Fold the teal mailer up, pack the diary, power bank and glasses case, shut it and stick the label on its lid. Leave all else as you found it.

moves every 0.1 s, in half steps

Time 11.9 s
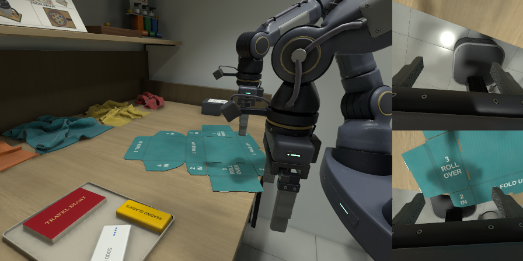C522 R536558400500600500520500598110e600463429 L533562322500600500520500598110e590460289

R503498501 L503498501
R503504501 L503504501
R502518499e497518499 L502518499e498518501
R502534499e497536499 L502534499e498536501
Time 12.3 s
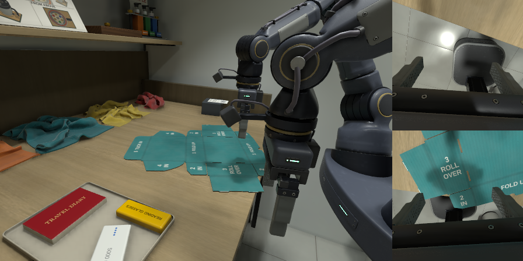C522 R536561400500600500520500598110e599464429 L533565322500600500520500598110e589461289

R502540499e500542500 L503540501e500544500
R503534501e503540501 L501534502e502542499
R503520501e503526501 L500520500e502526499
hold
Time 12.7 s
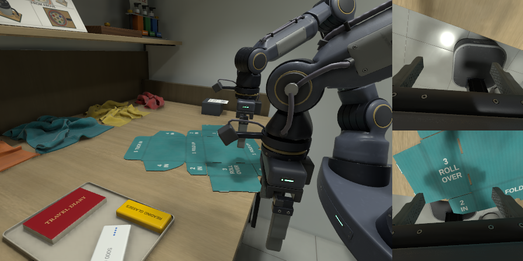C522 R536567400500600500520500598110e600472429 L533571322500600500520500598110e590469289

hold
hold
hold
hold
B500497501
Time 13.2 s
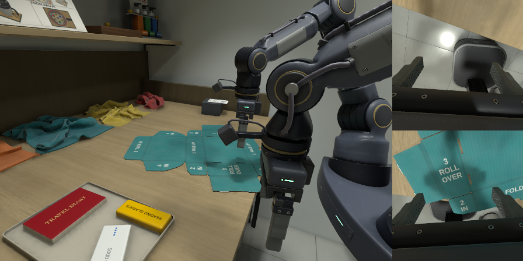C522 R536567400500600500520500598110e600472429 L533571322500600500520500598110e590469289

B498489505
L504498503 B497477511
B495464516
B494454521
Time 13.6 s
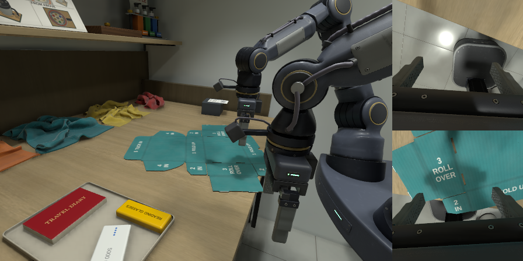C522 R538567406500600500517500598110e601472436 L537571327500600500517500598110e595469297

B493447525
B493441527
B493438528
B492436529
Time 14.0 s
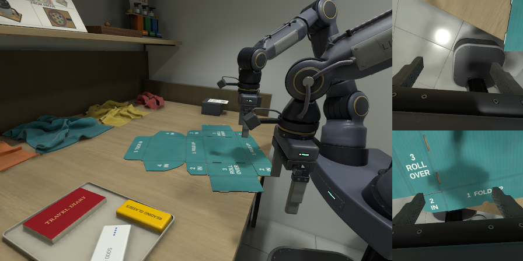C522 R542567422500600500510500600110e602472457 L548571344500600500509500600110e608469317

B492438528
B493445525
B494451523
B495459519
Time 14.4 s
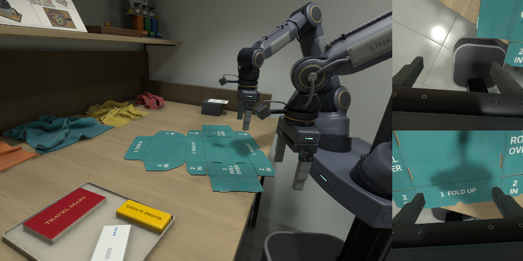C522 R545567438500600500501500600110e602472478 L557571361500600500501500600110e619469339

B497471513
B498483508
hold
hold
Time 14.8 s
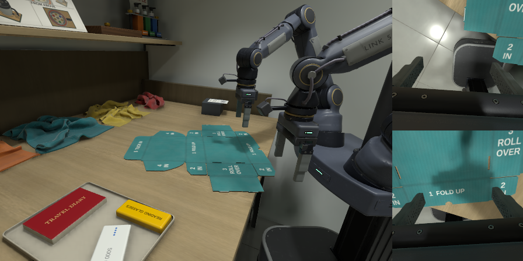C522 R545567444500600500499500600110e602472485 L559571367500600500499500600110e622469347

hold
hold
hold
R486498516500484500460 L483498507500516500460
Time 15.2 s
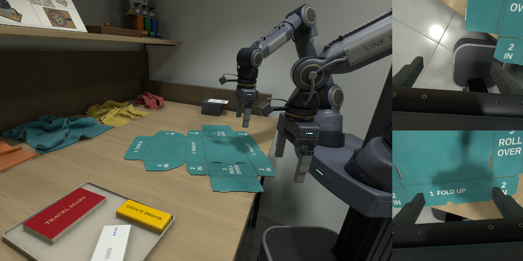C522 R545567443500600500499500600110e602472485 L559571366500600500499500600110e622469346

R471498531500468500460 L464496510500530500460
R463500538500464500460 L456496510500536500460
R466500538500464500500 L457496509500536500500
R468500538500464500460 L458496511500536500460
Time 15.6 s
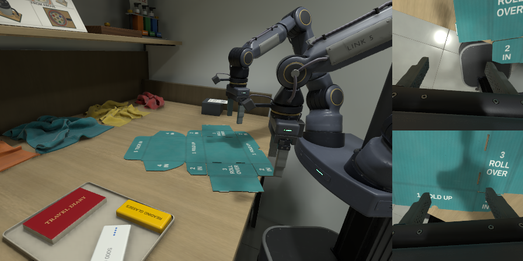C522 R538567451500600500474500597082e599475488 L551570368501600500523500597085e614471347

R467498536500462500460 L456496512498536501460
R467498536501464502460 L456496512499534503460
R467500536501464502460 L458494511501534502460
R467500536500464500460 L460494510500536500460
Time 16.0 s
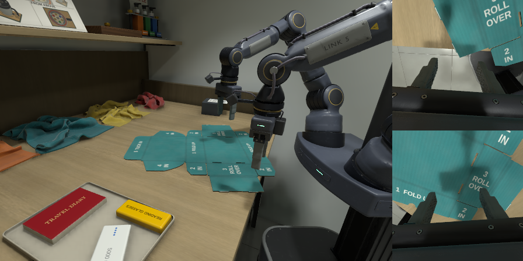C522 R531567459500600500448500585067e595477491 L541570371500600500548500587056e606474348

R465498537500464500460 L458496511500536500460
R465498537498464501460 L456496512500536500460
R467498536498464501462 L458496511500534500473
R465498537501464502500 L458496511500536500500
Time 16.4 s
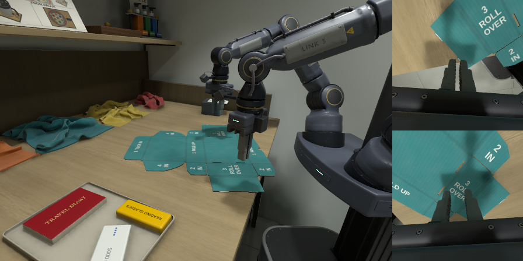C522 R524567466500600499429501570022e591481495 L532569373501600500568500573006e598478349

R467500536501464502500 L458496511501536502500
R467500536500462500500 L456496512501536502500
R467498536500464500500 L458496511498534501500
R467498536501464502500 L458496511498534501500
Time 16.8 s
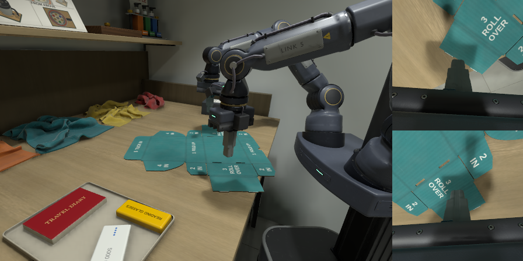C522 R515567475500600500411500545000e587486498 L521568376500600500587500549000e591483350

R467498536501464502500 L460496510500536500500
R467498536500464500500 L460496510501536502500
R466500534500464500500 L456496512501536502500
R466504534501462502500 L456500512500536500500
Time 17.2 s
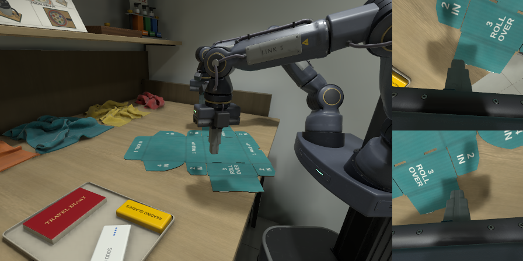C522 R507567483500600500402500519000e582491500 L512568378500600500597500524000e583489352

R470514532501464502500 L459512513498534501500
R476550519503474501500 L470546516496526502500
R484578504504482500500 L480574518496516500500
R494556497504492500500 L491554509497508499500
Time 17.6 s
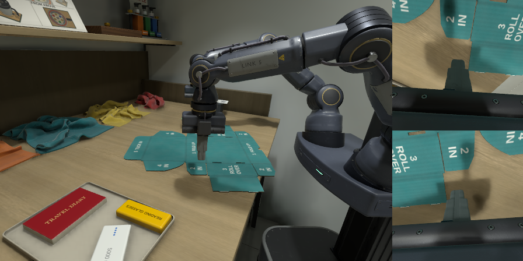C522 R501577487500600501400500498000e576498501 L504577382500600498600500504000e575497356

R501518497 L499518503
hold
hold
hold
L502500499
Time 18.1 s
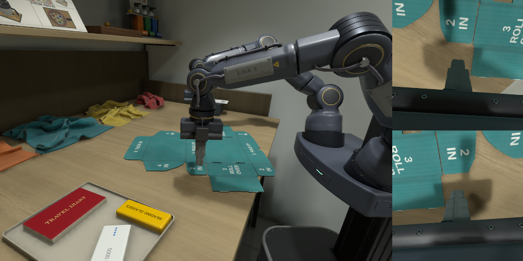C522 R501580487500600502400500497000e575499501 L504580382500600497600500503000e574498356

hold
L504498498
L504498498
hold
hold
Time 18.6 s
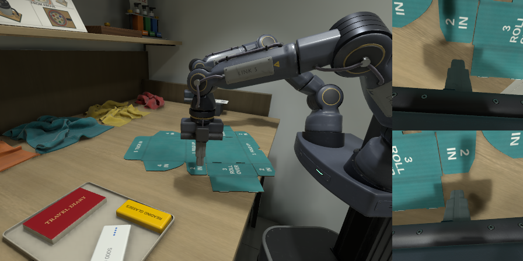C522 R501580487500600502400500497000e575499500 L504580382500600497600500503000e574498356

R501518497 L500520504
R500540496 L499540507
R498550496 L498550508
R498546496 L500546509
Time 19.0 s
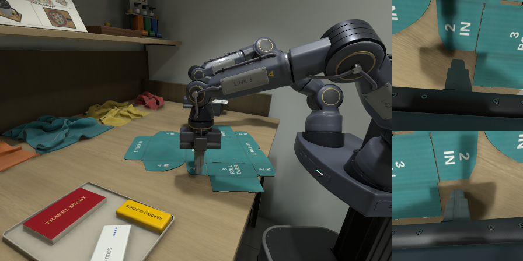C522 R500588486500600502400500497000e573502500 L503588383500600497600500503000e572501357

R500532496 L501532506
R503516496 L501518502
R504510498 L502512499
R502508499 L503510501
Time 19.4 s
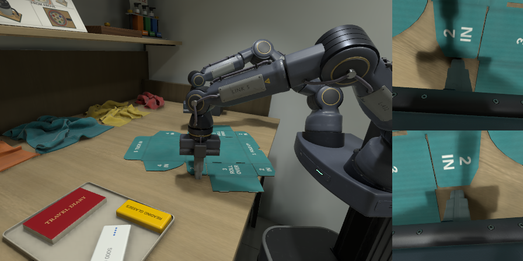C522 R500593485500600502400500497000e572504500 L503593384500600497600500503000e570503357

R502506499
hold
R502502499500498500500 L503504501500498500500
hold
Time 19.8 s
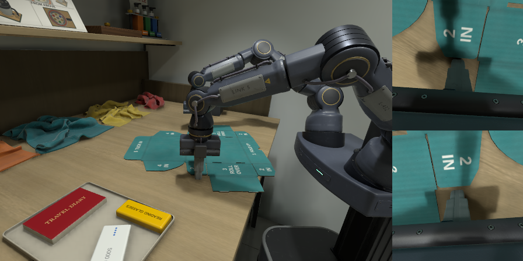C522 R500593485500600502400500497000e572504500 L504593384500600497600500504000e570503358

L503504501500500500500
R501502497 L501504502
R501502493 L501502506
R500500487 L501500511
R500500482 L501500515
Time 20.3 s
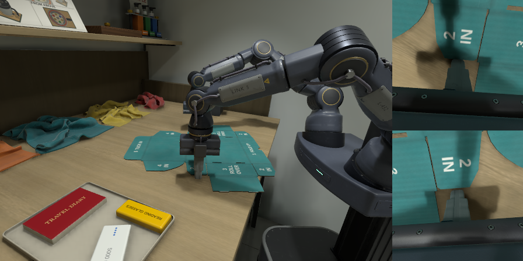C522 R500593484500600503400500497000e571504500 L503593385500600497600500503000e570503358

R500498484500500500500 L500500513500500500500
R502492487507500501500 L500494509493500499500
R502484487514500501500 L501486511485500501500
R504476486523500501500 L502476512476500502500
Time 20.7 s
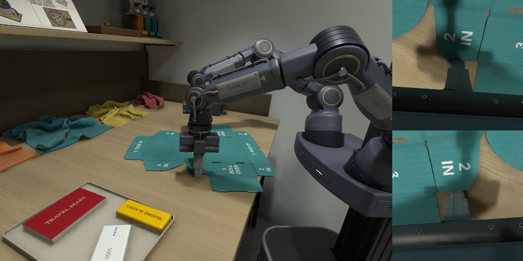C522 R500591484500599512400500497000e571503496 L503591385500599487600500504000e570503362

R503472485532498501500 L503470514468502499500
R502472483535498502500 L502470517465502498500
R501474481530500502500 L502474517470500500500
R502486492505500502500 L502488508496500500500
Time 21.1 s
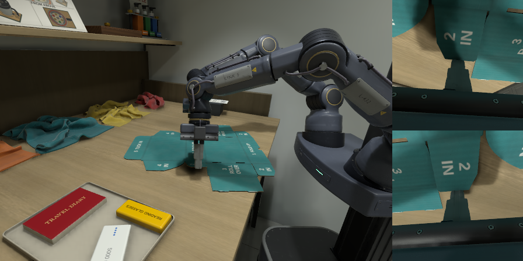C522 R500585483499593536400500497000e570500485 L503586386501593464600500504000e569503375

R502504504479500500500 L503506494521500500500
R501522511465500498500 L503522489535500502500
R501532511463500499500 L502530487537500501500
R501526506470500500500 L502526495530500502500
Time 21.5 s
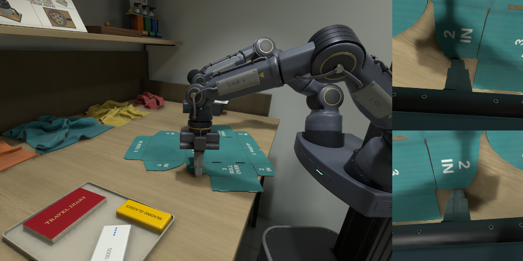C522 R500590484499599516400500497000e571502494 L503590385501599484600500504000e570502365

R502516499477500499500 L500516500523500501500
R502506495484500500500 L501506506514500501500
R502500492 L502500508507500501500
R503490489498500501500 L502490508
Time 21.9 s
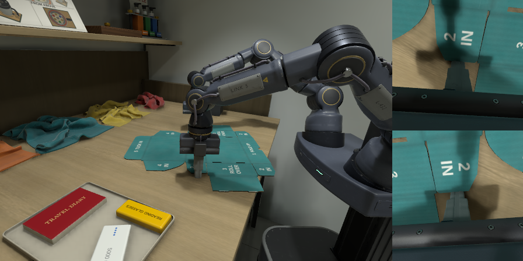C522 R500592484500600504400500497000e571504499 L503592385500600495600500504000e570503360

R502482487 L503482510
R502470483 L504470516503500501500
R504458478497498499500 L503458523
R504450466493498499500 L500450534507502501500
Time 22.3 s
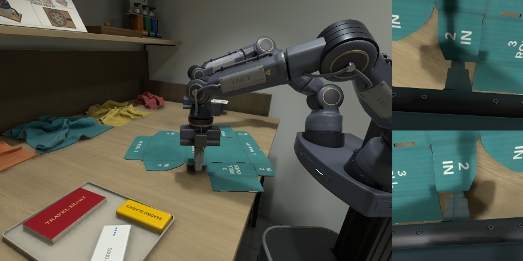C522 R500586482500600504400500497000e573501498 L503587387500600496600501504000e571500360

R503450455491500500500 L501450545509502500500
R503460442493500499500 L502460558507500501500
R504472435493500499500 L499470566507500501500
R506488431488500499500 L499488571513500500500
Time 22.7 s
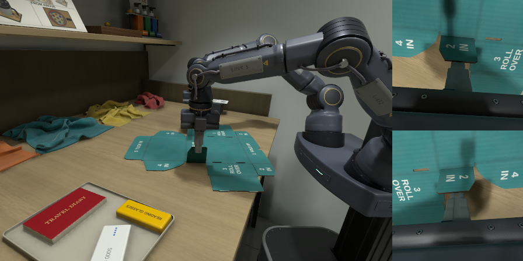C522 R500577469500600497400500497000e573499494 L503577400499600503600500503000e572499364

R506502426482498500500e489514497 L500504572518500500500
R505520429479500500500 L499520566519500501500
R505532436479500500500 L500532564519500501500
R504546448484500500500 L500548552517500502500
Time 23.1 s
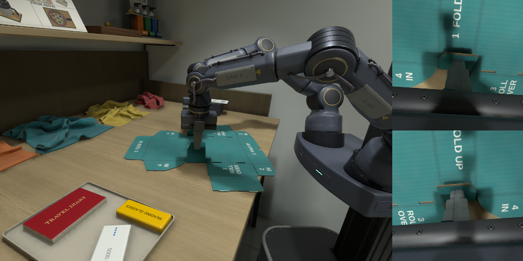C522 R501583455500599483400500496000e571502494 L502583414499599516600500503000e569503367

R503552462488500499500 L499552537514500501500
R503534480 L500534518
R502506495 L502506504
R502472512504500500500 L505470488494500501500
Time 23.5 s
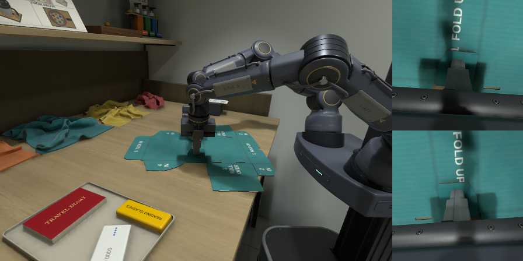C522 R501588452501598480400500497000e569505494 L502588417499598520600500503000e567507367

R502446526512500501500 L505446475488500499500
R504438537514500501500 L505438463487500500500
R504442541512500501500 L509444457487500500500e513478491
R507448546512500501500 L510448454488500499500
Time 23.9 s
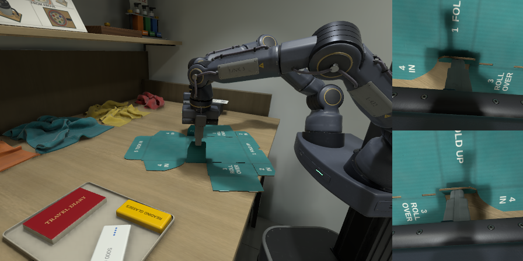C522 R502576460500599489400500497000e573500493 L503576409499599511600501503000e571501366

R507452546512500501500 L510452454490500498500
R505472527 L507470471
R503488510 L503490489
hold
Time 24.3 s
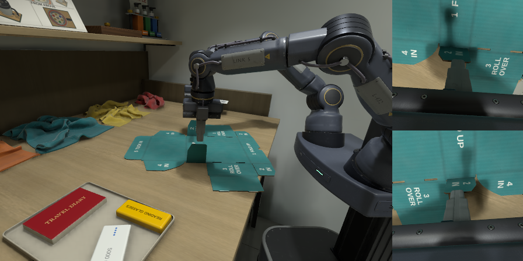C522 R502571465500600493400500497000e575496494 L504571404500600507600500503000e573497364

hold
R502500499
hold
R509500504 L509498495498500501500
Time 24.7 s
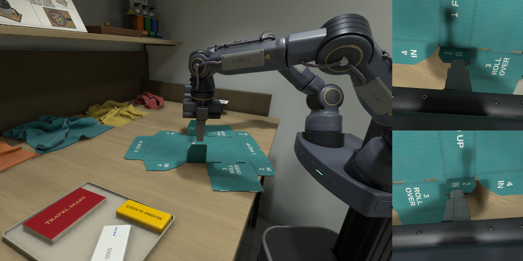C522 R502571465500600493400500496000e575496494 L504571404500600507600500503000e573498364

R546498523507500501500 L548498479493500499500
R587498544512500501500 L591500463488500499500
R609502551510500502500 L612502456489500501500
R611510547507500501500 L613510458493500499500
